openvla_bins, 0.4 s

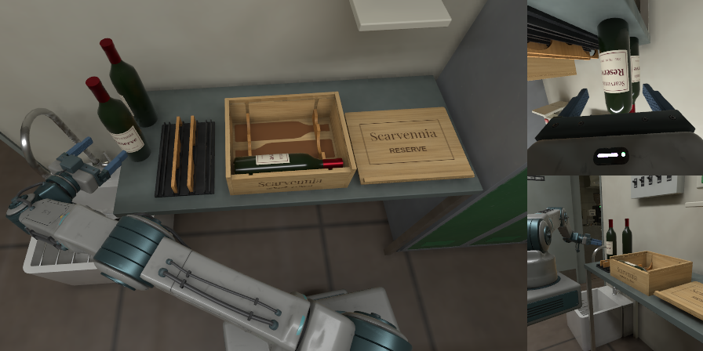R -411 -69 819, 38 -68 63, -92 -34 19, 100. Base. Camera 824, -1 -47 -88

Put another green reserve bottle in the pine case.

127 125 133 132 129 123 232 128 128 128
